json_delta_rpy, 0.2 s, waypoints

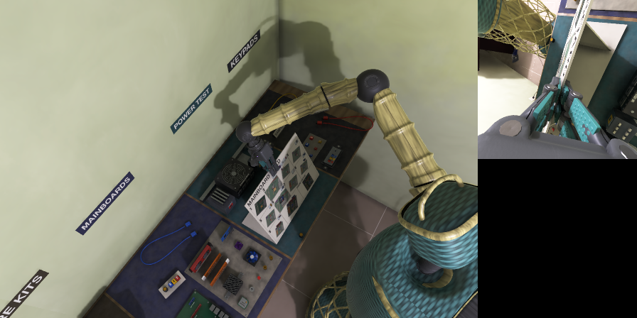R 678 -12 251, -48 -15 -87, 83 25 -50, 3. Base. Camera 122 444 1513, 47 -25 -85, -63 -77 -11

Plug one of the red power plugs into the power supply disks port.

{"arm": {"position": {"x": -23.6, "y": -7.9, "z": 1.3}, "rotation": {"roll": -0.1, "pitch": 0.5, "yaw": -0.1}, "grip": 0.00}}
